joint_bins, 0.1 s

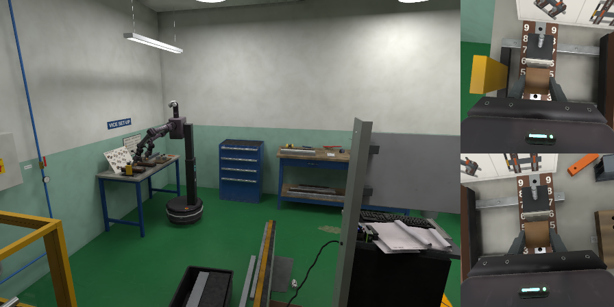R joints 58 -4 -89 70 -71 -59 -16, 477 91 126, 47 -8 -88, -17 -98 0, 47. L joints 84 67 -123 98 -24 -16 -77, 523 345 128, 47 -8 -88, -18 -98 0, 47. Torso joints 884. Base. Camera -912 3293 1052, 7 -97 -25, -100 -8 0

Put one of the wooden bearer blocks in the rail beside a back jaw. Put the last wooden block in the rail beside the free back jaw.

128 129 127 127 130 129 126 87 127 127 128 126 129 128 128 87 128 128 128 128
